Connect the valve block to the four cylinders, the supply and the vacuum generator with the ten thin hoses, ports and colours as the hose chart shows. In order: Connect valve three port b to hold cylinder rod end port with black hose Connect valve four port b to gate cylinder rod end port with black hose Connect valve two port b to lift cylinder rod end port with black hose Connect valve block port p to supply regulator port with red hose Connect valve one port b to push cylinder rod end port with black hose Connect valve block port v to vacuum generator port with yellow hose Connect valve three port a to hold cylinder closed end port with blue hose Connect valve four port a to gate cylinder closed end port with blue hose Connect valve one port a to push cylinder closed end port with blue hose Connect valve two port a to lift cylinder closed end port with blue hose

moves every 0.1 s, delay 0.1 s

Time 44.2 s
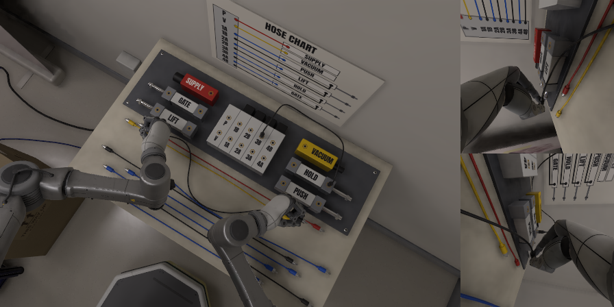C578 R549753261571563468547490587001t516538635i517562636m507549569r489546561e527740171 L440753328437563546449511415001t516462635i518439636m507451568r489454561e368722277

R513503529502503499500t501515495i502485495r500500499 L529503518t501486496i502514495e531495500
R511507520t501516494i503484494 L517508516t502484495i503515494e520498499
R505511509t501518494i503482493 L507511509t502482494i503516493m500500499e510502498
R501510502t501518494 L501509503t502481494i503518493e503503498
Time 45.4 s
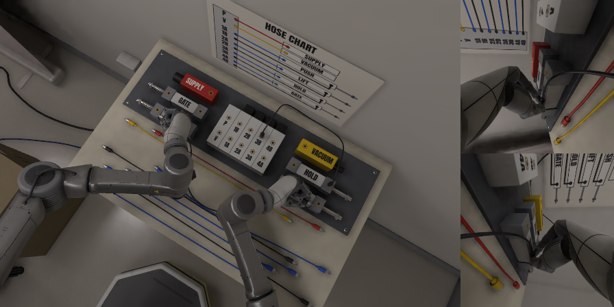C578 R555758273571562467551487585000t517538634i517561635m507549568r489546560e524736183 L451757335438563547448512415001t516462635i517439636m507451569r489453561e383721276

R500503499t500509498i501493498 L499503499i501508497m500500501
R500505499t501507498i501493498m500500501r500500501 L499504499t501492498r500501502
R500506499t500506498i500494498m500499502r500499502 L500505500t501493498i501507498m500501502
R500506499t500505498i501494498m500499503r500499503 L500506500500500500500t501494499i501507498m500501502r500501502
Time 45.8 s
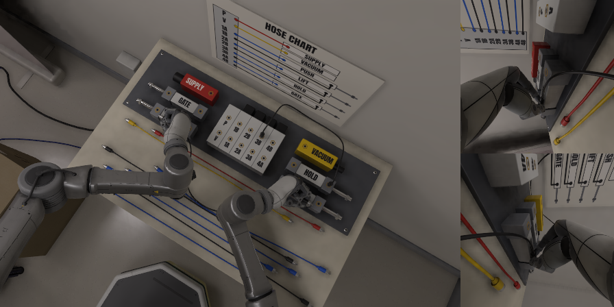C578 R554758273571562467551487585001t516538635i517562636m507549568r489546560e523737183 L451758335438563547448512415001t516462635i517438636m507451569r489454562e383721276

Rt500505499i501494498m500499503r500499503 Lm500501503r500501502
Rt500505499m500500503r500499503 Lt501495499i501506498r500501502
Rt500504499i501495498m500500503 Lm500500502
Rt500504499i501495499r500499502 Lm500500502r500500502
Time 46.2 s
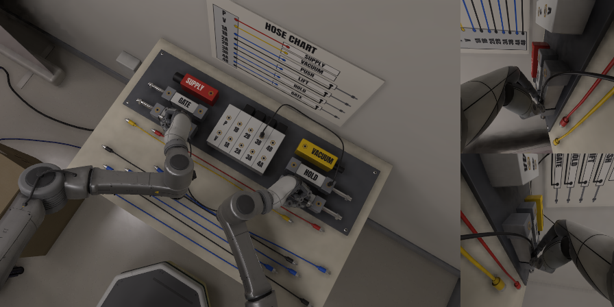C578 R554758273571562467551487585001t516538634i517563636m507548573r489545565e523737183 L451758335438562547449513415001t516463635i517438636m507453573r489455565e383722276

Rt500506498i501493498m500500502 Lt500493498i501508498
R500503499t501511497i502487496m500500501 L499502500t501488496i502514496
R501501499t501518494i503481493m500500498r500501498 L499501500t502481494i504520493m500500498r500500498
Rt502519494i504479492m500500497r500501497 L499501500t502480493i504521491m500500497r500499497
R500500499t502519493m500500497 L500500499t502479493m500500497
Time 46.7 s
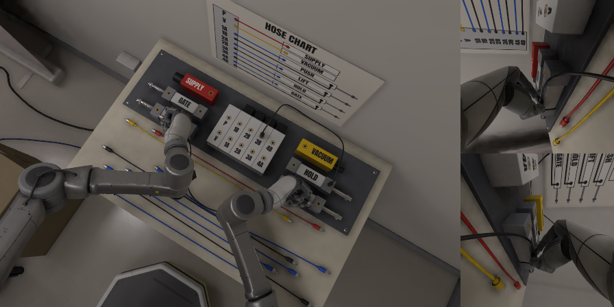C578 R555758273571562467551487585000t517538634i517562636m507548574r489544565e523737183 L451758335438562547448513415000t516462635i517439636m507453574r489455566e383722276

R498493502501500502500t501519493m500500497r500501497 L503493499498501498500t502480493m500500497r500499497
R497483505502499504500t501519493m500500497 L505483500497501496500t502480493m500499497
R500468504503499506500t501516495i501483493m500501497r500501498e508487507 L501468503496500494500t502482494i502517493r500499498
R502457501504500507500t501510497i500488496e511483508 L495457506496500493500t501488496i500512496m500499498r500499498
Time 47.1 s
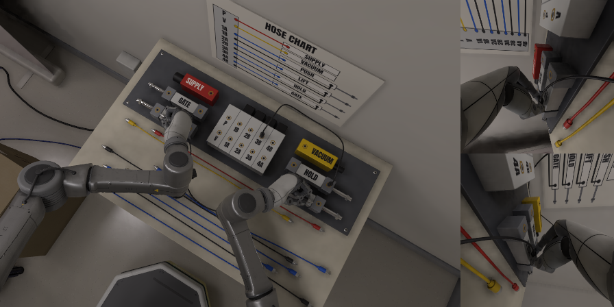C578 R554755275569565468551487585000t517539634i519562636m507548570r489546561e524736184 L453755336440565546448512415000t516462635i519439636m507452569r489454562e383720277

R505453499504500507500t501509497i501489496 L486453510496500493500t501489497i500511497
R506454498503500507500t501512497i502488496 L480454513495500494500t502487496i502513496e481478513
R506456498502500506500t501514496i502486495 L477456516495500495500t502485495i503515494e480477512
R507457498502501506500t501516495i502484494 L475457518496499496500t502483494i503517493e482478510
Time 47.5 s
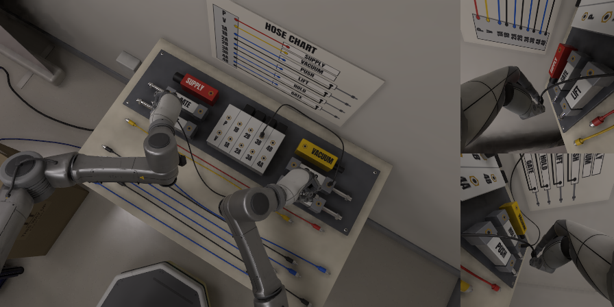C578 R556737275562574473551488585001t516538635i518562636m507549568r489546560e528729186 L448736340447574542449512415001t516463635i517439636m507451568r489453560e375712282

R508459497502502506500t502518494i503482493 L473459518496499496500t502481493i503518492e482478509
R508460498502502507500t502520493i504481492 L473460518495498495500t502479493i503520492
R508462501503502510500t502520493 L478462519493498492500t502479493
R509467507505503512500t502519493 L484466521491497490500t503479493
